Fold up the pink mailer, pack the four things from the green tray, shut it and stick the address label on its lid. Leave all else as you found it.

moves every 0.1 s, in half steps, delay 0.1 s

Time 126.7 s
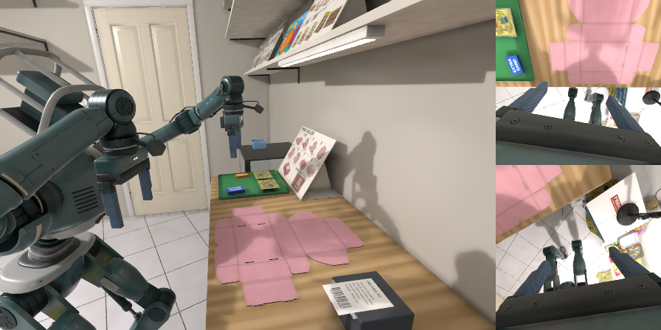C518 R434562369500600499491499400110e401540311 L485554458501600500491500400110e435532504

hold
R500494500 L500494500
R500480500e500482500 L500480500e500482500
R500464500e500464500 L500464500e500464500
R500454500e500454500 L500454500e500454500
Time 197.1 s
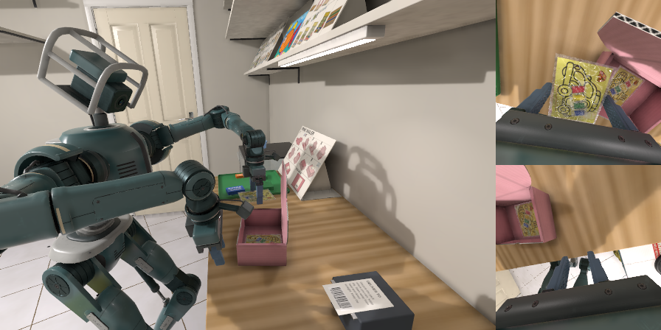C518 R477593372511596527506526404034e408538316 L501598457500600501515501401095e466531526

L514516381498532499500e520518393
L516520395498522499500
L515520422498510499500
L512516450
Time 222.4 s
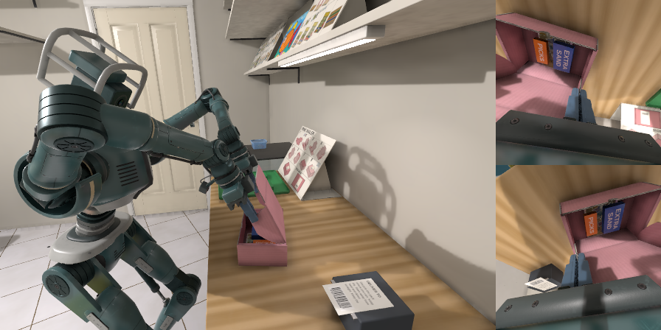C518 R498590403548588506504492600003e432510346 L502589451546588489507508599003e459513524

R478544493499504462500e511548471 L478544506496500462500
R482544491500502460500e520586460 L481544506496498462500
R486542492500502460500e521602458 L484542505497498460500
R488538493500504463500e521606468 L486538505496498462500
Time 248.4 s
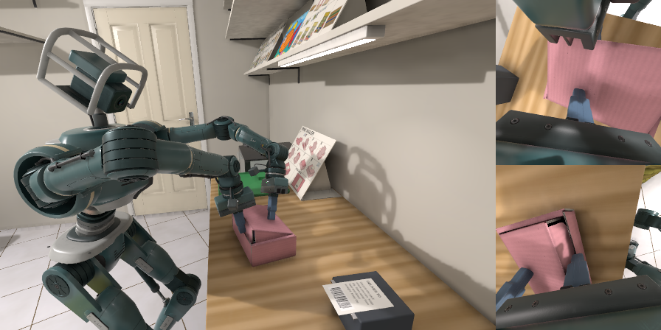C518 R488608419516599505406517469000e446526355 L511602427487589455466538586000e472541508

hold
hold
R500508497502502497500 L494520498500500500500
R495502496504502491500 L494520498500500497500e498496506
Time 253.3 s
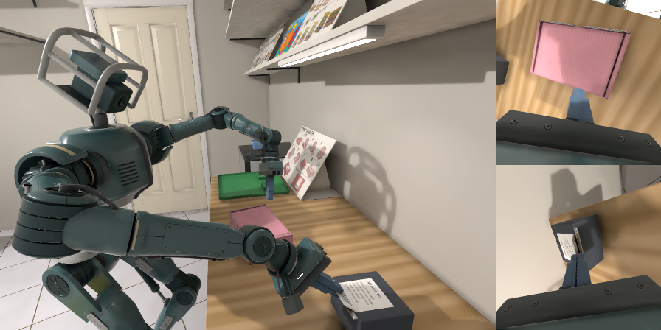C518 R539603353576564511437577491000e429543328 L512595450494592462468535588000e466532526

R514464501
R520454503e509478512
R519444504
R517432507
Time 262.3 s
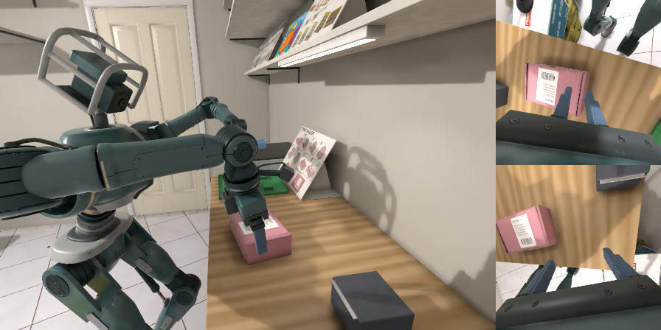C518 R497578368511597522532518407090e422527326 L482585458495593464482534592030e452522545

L472484534506528489500e474494525
L472484534506528489521e474494525
L472486534504530491500e474500528
L472486534503530490521
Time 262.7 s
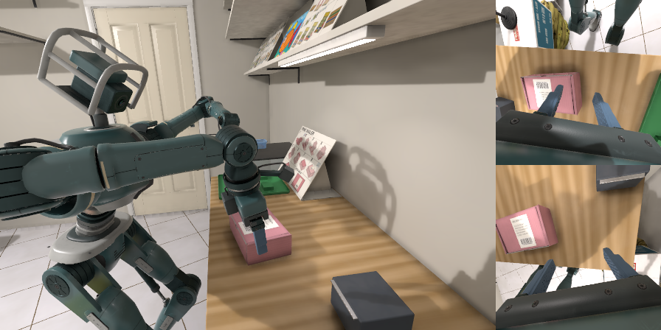C518 R497578368511597522532518407090e422527326 L476582466496595469505531595061e446522551

L473486533504528488500
L473486533506528489514
L479488529504524491500
L483490523503518492500
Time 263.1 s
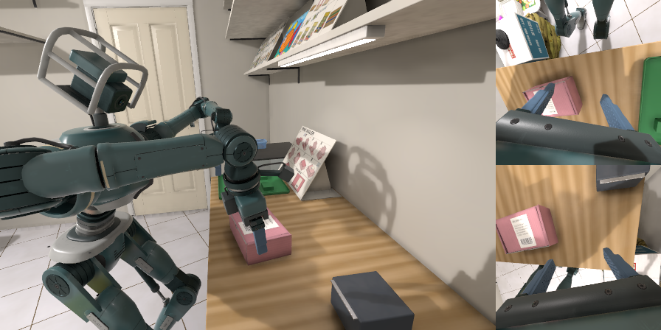C518 R497578368511597522532518407090e422527326 L470579474498596473528527592090e440523557

L492494511502510497500
L498498503
hold
hold
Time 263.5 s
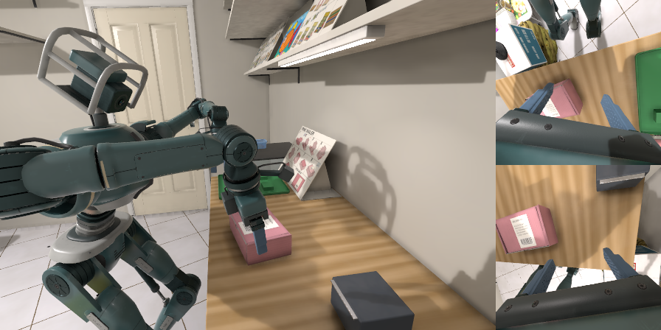C518 R497578368511597522532518407090e422527326 L468577477499597474537524590090e438524560

hold
hold
hold
hold
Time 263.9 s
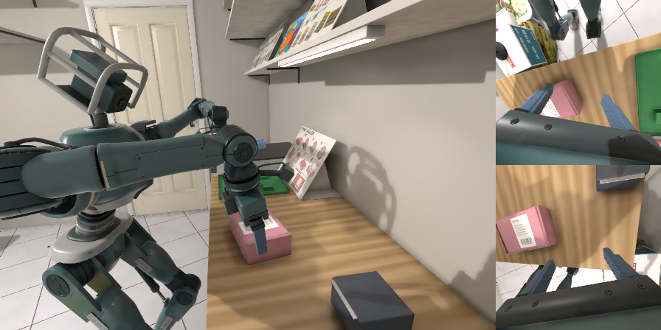C518 R497578368511597522532518407090e422527326 L467577477499597475537524590090e438524560

hold
hold
hold
hold
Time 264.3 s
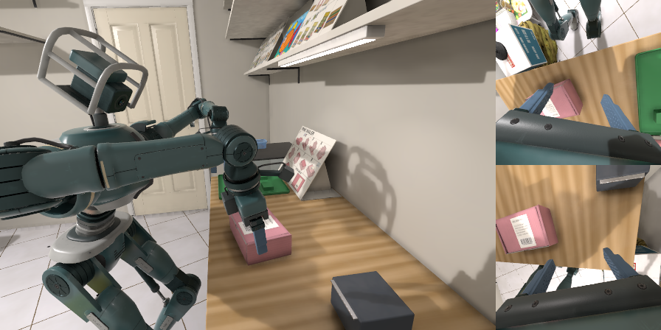C518 R497578368511597522532518407090e422527326 L468577477499597475537524590090e438524560

done
